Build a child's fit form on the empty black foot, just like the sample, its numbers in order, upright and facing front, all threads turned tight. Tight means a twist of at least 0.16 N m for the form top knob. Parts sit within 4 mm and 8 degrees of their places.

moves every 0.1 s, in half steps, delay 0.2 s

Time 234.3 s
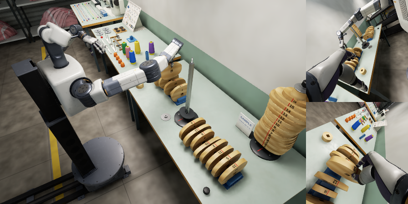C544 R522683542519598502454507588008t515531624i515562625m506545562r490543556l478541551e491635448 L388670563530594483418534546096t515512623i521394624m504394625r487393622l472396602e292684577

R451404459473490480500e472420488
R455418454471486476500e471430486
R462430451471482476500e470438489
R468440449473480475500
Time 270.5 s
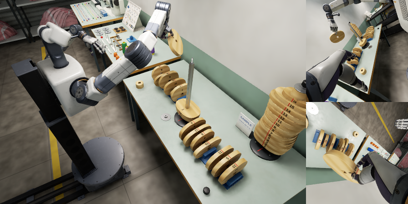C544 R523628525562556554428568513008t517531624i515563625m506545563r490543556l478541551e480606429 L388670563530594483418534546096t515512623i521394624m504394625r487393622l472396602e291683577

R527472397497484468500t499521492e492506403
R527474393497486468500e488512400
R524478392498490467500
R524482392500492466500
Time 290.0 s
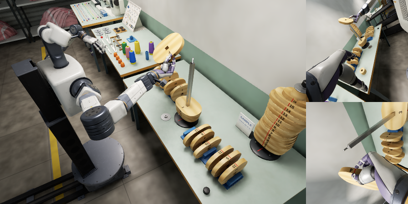C544 R522629465542446573554579528008t516531624i515562625m507545563r490543555l478542551e442613359 L388670563529594483418534546096t515512623i521394624m504394625r487393622l472396602e291683577

R538460485473510544500
R538462480476512552500
R529474482483516552500e485452558
R518488487491516543500e506480533
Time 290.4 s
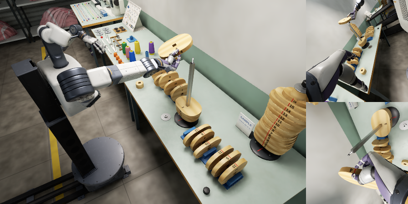C544 R530622462558476578530595507008t515531624i515562625m507545563r490543555l478542551e431589376 L387670563530594483418534546096t515512623i521394624m504394625r487393622l472396602e291683577

R510500493498514531500e512494513
R505504497501510519500e509498506
hold
hold
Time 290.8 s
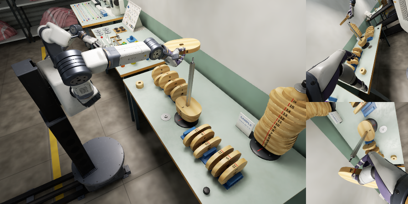C544 R534621460570499572502600499008t515531624i515562625m507545563r490543555l478542551e432586381 L388670563530594483418534546096t515512623i521394624m504394625r487393622l472396602e291683577

hold
hold
hold
hold
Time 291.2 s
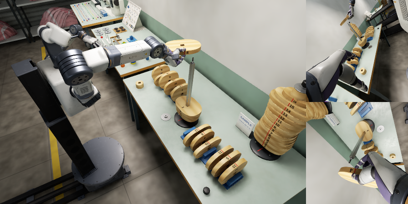C544 R534621460570500571500600500008t515531624i515562625m507545563r490543555l478542551e432586381 L388670563530594483418534546096t515512623i521394624m504394625r487393622l472396602e291683577

hold
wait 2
R507502495t506522492i503481493
R516504488e517514486
R524506483e525524477
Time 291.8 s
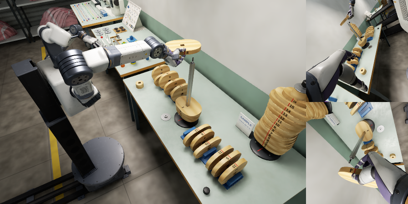C544 R534621459570500571500600500008t515531624i515562625m507545563r490543555l478542551e433586381 L387670563530594483418534546096t515512623i521394624m504394625r487393622l472396602e291683577

R530506476e530530474
R531506475e531532475
R533506477e528528480
R531506478e525524487
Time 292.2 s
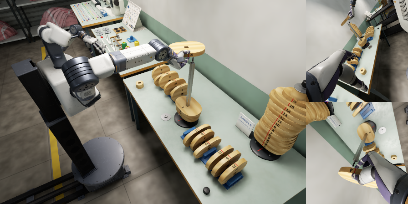C544 R541623455570500571500600500008t515531624i515562625m507545563r490543555l478542551e439592376 L388670563530594483418534546096t515512623i521394624m504394625r487393622l472396602e291683577

R531506478
R524506483
R516506488503502500500
R508510494
